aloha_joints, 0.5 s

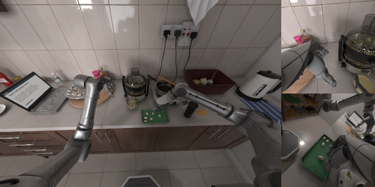R joints 39 53 -43 116 89 -69 -39, 535 -163 38, 0 0 -100, -8 100 0, 10, tips 17 32 122, 18 70 124, 6 47 80, -11 43 72. L joints 30 12 -3 111 24 -91 42, 685 176 133, 8 -50 -86, -99 -15 -1, 101, tips 9 7 134, 25 -110 136, 6 -110 136, -11 -110 132. Torso joints 795. Base. Head -3 43. Camera 139 -5 599, 73 -4 -68, -5 -100 0
[0.531, 0.214, -0.060, 1.944, 0.416, -1.596, 0.736, 0.97, 0.009, 0.007, 0.134, 0.025, -0.110, 0.136, 0.006, -0.110, 0.136, -0.011, -0.110, 0.132, 0.689, 0.932, -0.755, 2.020, 1.556, -1.211, -0.675, 0.10, 0.017, 0.032, 0.122, 0.018, 0.070, 0.124, 0.006, 0.047, 0.080, -0.011, 0.043, 0.072, 0.795, 0.000, 0.000, 0.000, -0.051, 0.749]

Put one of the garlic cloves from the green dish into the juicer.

[0.532, 0.214, -0.060, 1.944, 0.417, -1.596, 0.736, 0.97, 0.009, 0.008, 0.134, 0.025, -0.110, 0.136, 0.006, -0.110, 0.136, -0.011, -0.110, 0.132, 0.640, 0.927, -0.776, 2.031, 1.507, -1.176, -0.680, 0.09, 0.017, 0.032, 0.122, 0.018, 0.069, 0.124, 0.006, 0.047, 0.080, -0.011, 0.043, 0.071, 0.795, 0.000, 0.000, 0.000, -0.051, 0.749]
